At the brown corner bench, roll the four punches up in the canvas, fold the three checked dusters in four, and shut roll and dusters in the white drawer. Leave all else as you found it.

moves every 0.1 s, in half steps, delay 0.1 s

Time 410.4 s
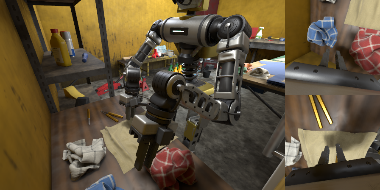C528 R482602387489599488562516577022e482563462 L499580306470590469577542547020e571569349

R452518555512476496500
R462516543509482496500
R475512529506488499500
R486508515503492499500
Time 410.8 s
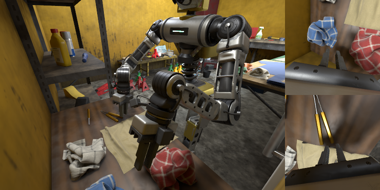C528 R473606397493600494550509586022e476560472 L499580306470590469577542547020e571569349

hold
hold
hold
R499510502504500498500
R498518503505500496500
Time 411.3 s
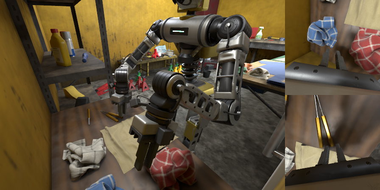C528 R472607399493600495548508588022e475560473 L499580305470590469577542547020e571569349

R492520505503500495500
R487516511503500495500
R477510514
R469504516
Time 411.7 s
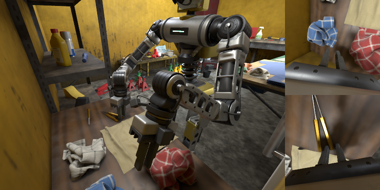C528 R470610400497600498547504588022e475560473 L499580305470590469577542547020e571569349

R470500514
R477500511
R487500506
R496500502
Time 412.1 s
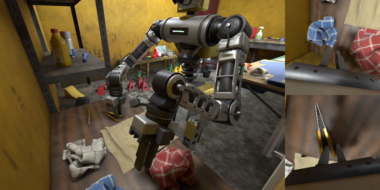C528 R464611403497600498548503588022e474559476 L499580306470590469577542547020e571569349

hold
hold
hold
hold
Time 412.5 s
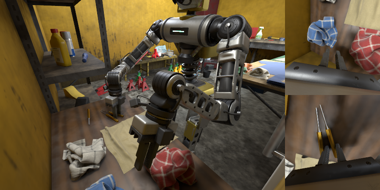C528 R463611403497600498548503588022e474559476 L499580305470590469577542547020e571569349

hold
hold
R500500500500500500478
hold
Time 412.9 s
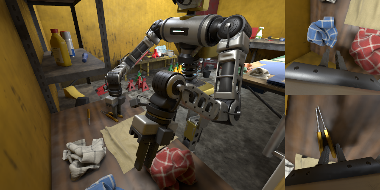C528 R464611403497600498548503588022e474559476 L499580305470590469577542547020e571569349

hold
hold
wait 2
R502482497498498503500
R506464490496500507500
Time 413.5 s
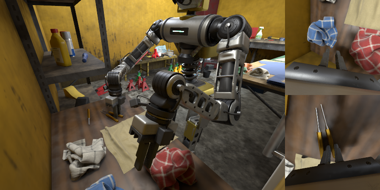C528 R464611403497600498548503588013e474559476 L499580305470590469577542547020e571569349

R516464477494508506500
R530476462491514504500
R543484445492518502500
R553490432492522502500
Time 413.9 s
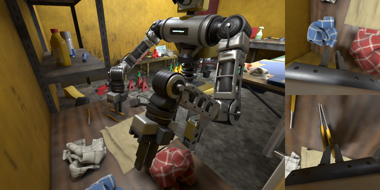C528 R467604398493600493552509585013e474559474 L499580306470590469577542547020e571569349

R558494425490522501500
R558498425490522501500
R557500427496522500500
R556502429502522497500
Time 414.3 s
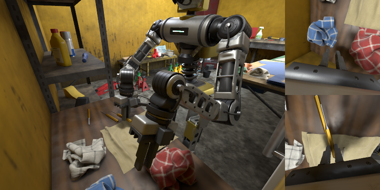C528 R481603381490599488567515573013e483561456 L499580306470590468577542547020e571569349

R555504430505522496500
R553508432505522496500
R548512440505522496500
R540516450506520494500
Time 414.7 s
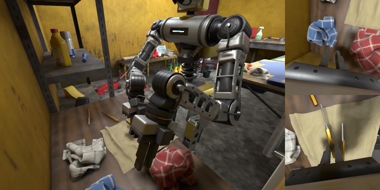C528 R491604367492599493577511562013e491558443 L499580305470590468577542547020e571569349

R525524466504512493500
R513530482505504491500
R504522493
hold
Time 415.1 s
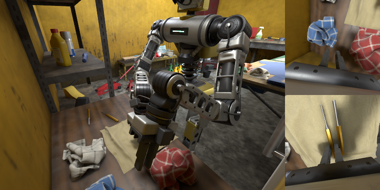C528 R498610360496600499584504555013e499554433 L499580305470590468577542547020e571569349

hold
hold
R498502499498500499510
R498496499498502499508
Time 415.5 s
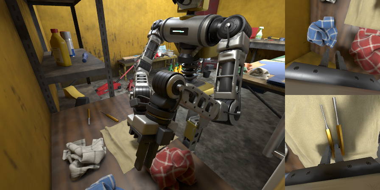C528 R498611359497600498583503555017e499554432 L499580305470590469577542547020e571569349

R495476504497502505500
R492458509494500510500
R485464521492496509500
R472480534494492506504
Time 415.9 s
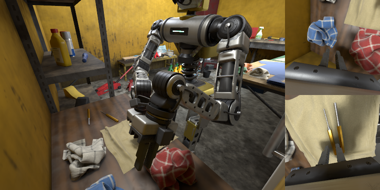C528 R496604361492599494583510555021e496556436 L499580305470590469577542547020e571569349

R451490550497488505500
R435494564498488503500
R427496573496488502500
R426498574496488502504
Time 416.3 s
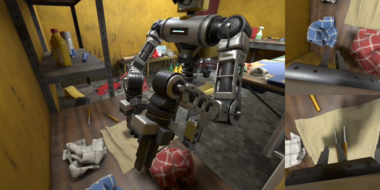C528 R485602372490599491578514561025e488559446 L499580305470590469577542547020e571569349

R429502569502486501500
R434506562506484499500
R436510559508482498500
R438514558509482496500
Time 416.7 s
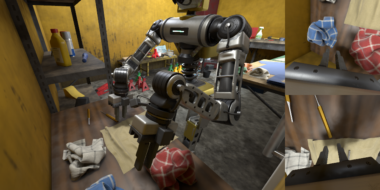C528 R468603389491599491569512571029e477560465 L499580305470590469577542547020e571569349

R449514549508486498500
R463512534506490499500
R481508516503494499500
hold
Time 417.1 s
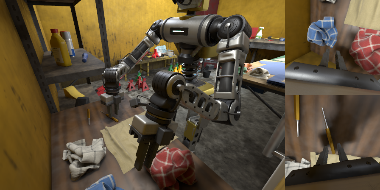C528 R459606397493600495563508577029e474558471 L499580306470590469577542547020e571569349

hold
hold
R500510500502500497500
R499520502505500496500
R497522501505500496500
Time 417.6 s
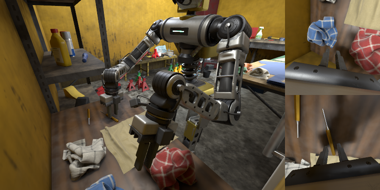C528 R459607397494600496563507577029e474558470 L499580306470590468577542547020e571569349

R497520501503500495500
R499514502
hold
hold
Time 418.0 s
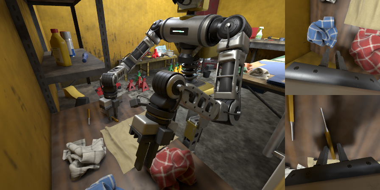C528 R459611397497600498563503577029e475558469 L499580305470590469577542547020e571569349

hold
R500500500500500500471
hold
hold
hold
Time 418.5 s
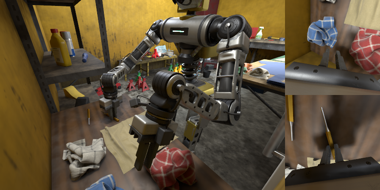C528 R459611397497600498563503577013e475558469 L499580305470590469577542547020e571569349

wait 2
Re493494500
Re483482501
Re475472503
R498500499e473468502
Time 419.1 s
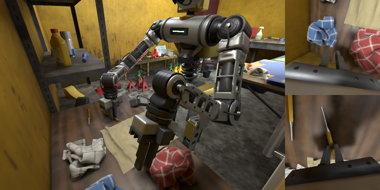C528 R459611397497600498563503577013e471555469 L499580305470590468577542547020e571569349

R498498499e476470501
R501482498498500503500e482478503
R504466493496500507500e488486504
R514464481494504506500
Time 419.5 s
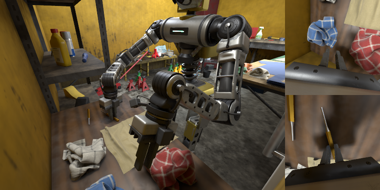C528 R459609396495600497563505577013e467550470 L499580305470590469577542547020e571569349

R527474467492510505500
R540482450491512504500
R550488437492512502500
R553494432492514502500
